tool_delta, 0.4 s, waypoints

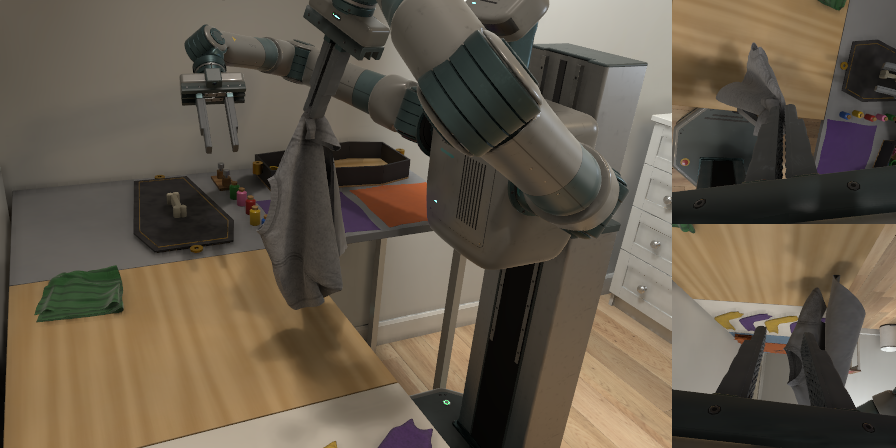R -203 395 1196, 24 59 -77, 96 -3 29, 40. L -18 254 980, -28 94 19, -64 -34 69, 4. Base. Camera 1423, 2 42 91, 100 -6 0

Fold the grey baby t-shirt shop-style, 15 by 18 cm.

R523511512503531513500 L503477581508495502496 B500500500
